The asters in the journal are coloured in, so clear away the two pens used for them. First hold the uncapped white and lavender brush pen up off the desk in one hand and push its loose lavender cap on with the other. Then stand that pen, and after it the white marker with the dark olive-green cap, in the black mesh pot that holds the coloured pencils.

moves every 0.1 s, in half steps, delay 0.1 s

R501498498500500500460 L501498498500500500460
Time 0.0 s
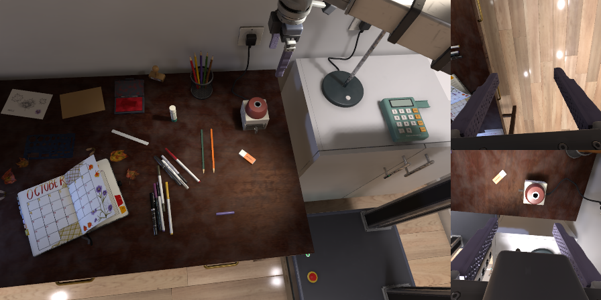C566 R544655380500600500489500599080e566593368 L486655209500600500511500401080e511593212

R490498486502500504460 L498498515506490501460
R470496465505500510460 L491498541512476503460
R451496439509500520460 L483496569521458504500
R438492417509500527460 L476492591531444503500
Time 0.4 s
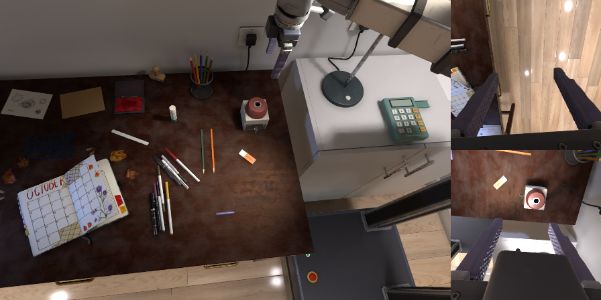C566 R538655374493600503489496599058e565593361 L484655217498600507527508404070e510593214

R435488403507500530500 L476486603536438499460
R435482396505498534500 L479480607538436495460
R442478396503498533500 L481476603539436491460
R447476392501498533500 L482472602539436487500
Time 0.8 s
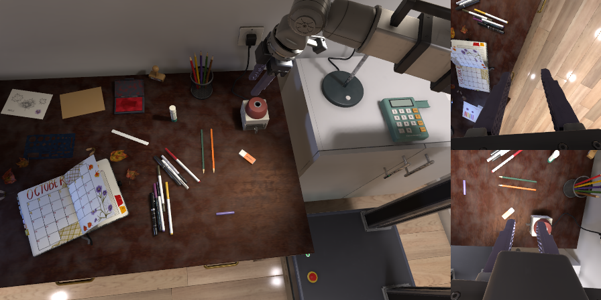C566 R526653353472596508490489599027e567593342 L479652238492595530566528430037e509593220

R453472391498498534500 L483468603541440483500
R457468387495498535500 L484464601541440479500
R466466385493498534500 L488460596541442476500
R472462382491496534500 L489456594541444471500
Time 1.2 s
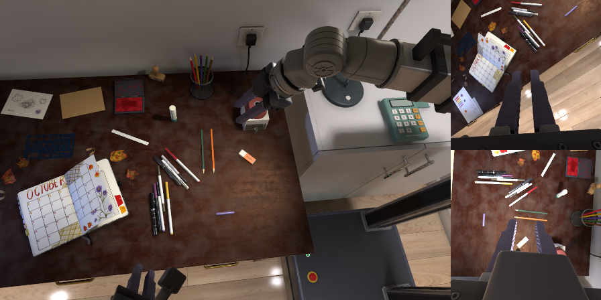C566 R517647330451587505491490599027e573592324 L475646258487585551591531472012e508592227

R479458381486496534500 L491454594543446468500
R487456381484496533500 L492450589544448464500
R493458394485496528500 L494452578538456465500
R498466416489496521500 L495462558531466470500
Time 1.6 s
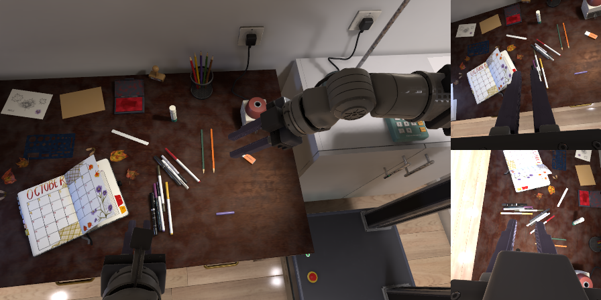C566 R514639307433574496491497600027e581593310 L473637277484571569599509513012e508593233

R500478451492496514500 L498474534519480481500
R501488479
hold
hold
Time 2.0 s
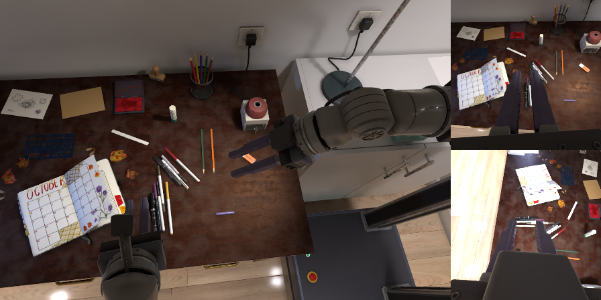C566 R514636300429570492489500599027e583593307 L472634281483566573597500523012e508593234

hold
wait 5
R503502499 L503500499
R503508499e501510498 L503506499e501510498
R501516498e501518498 L501514498e501518498
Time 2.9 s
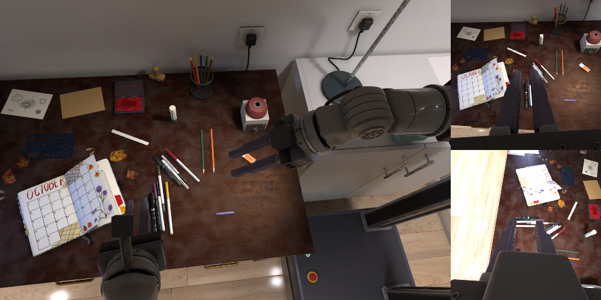C566 R514637301429570492489500599027e583593308 L472634281483566573597500522012e508593234

R501522498e500526500 L500522500e500526500
R500530500e500532500 L500530500e500532500
R500536500e502538501 L502536501e500538500
R502542501e500542500 L503542499e502542501
